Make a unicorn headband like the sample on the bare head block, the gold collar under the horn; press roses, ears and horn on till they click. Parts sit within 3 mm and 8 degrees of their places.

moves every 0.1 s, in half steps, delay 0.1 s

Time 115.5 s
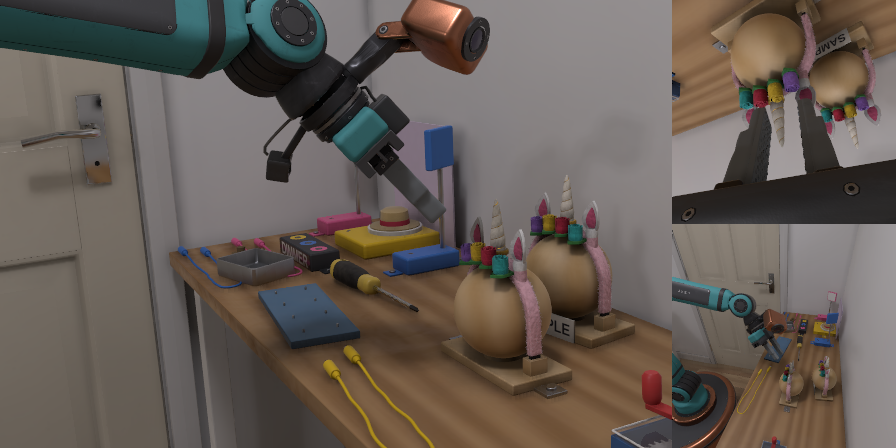C514 R523550454564577504494500600023

R452492508499528506500
R464494504501522504500
R479496502499512503500
hold
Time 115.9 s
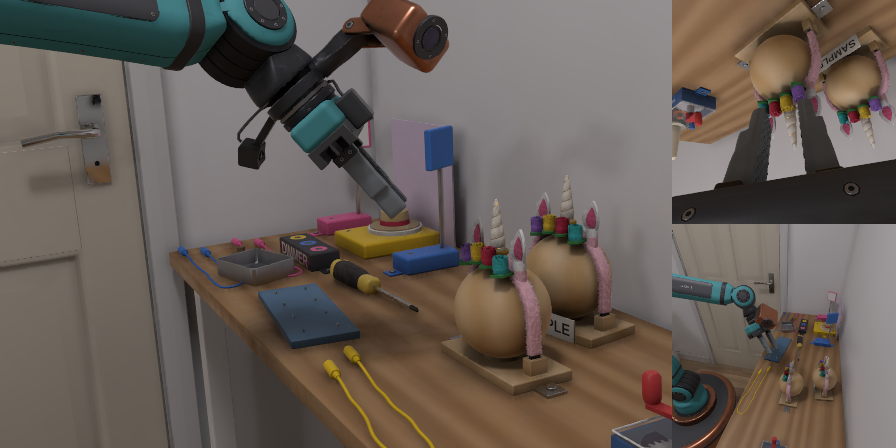C514 R515549455561579493512500599023

hold
hold
hold
R497498499500500500540
R497498499500500500540
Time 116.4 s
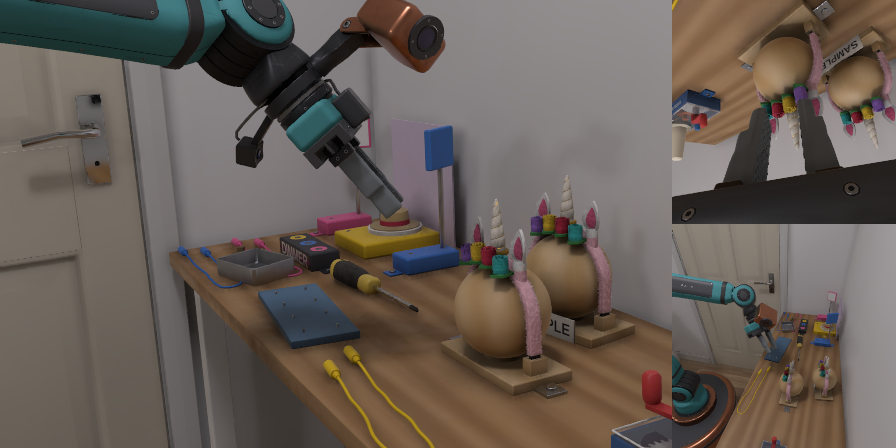C514 R514549455561579492513501599023

R497498499500500500540
R499498498500500500540
R499498498500500500527
hold
